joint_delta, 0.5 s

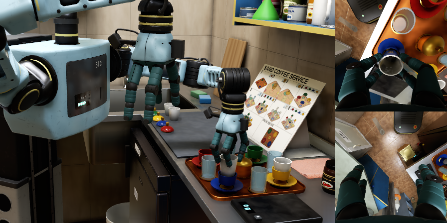R joints 149 52 -123 99 125 -102 -50, 423 -267 334, 0 0 -100, 0 100 0, 112, tips 19 -66 131, 19 66 131, -19 66 131, -19 -66 131. L joints 77 35 -75 96 -100 99 128, 486 125 101, 0 0 -100, 37 93 0, 32, tips 19 24 131, 19 -25 131, -19 -24 131, -19 24 131. Torso joints 735. Base. Camera 709 -939 526, -35 90 -27, 93 37 3

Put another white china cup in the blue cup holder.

Rt500500500i500500500m500500500r500500500 L478501486498479475497485t500495499i501510498m501508499r501492498 B500500500
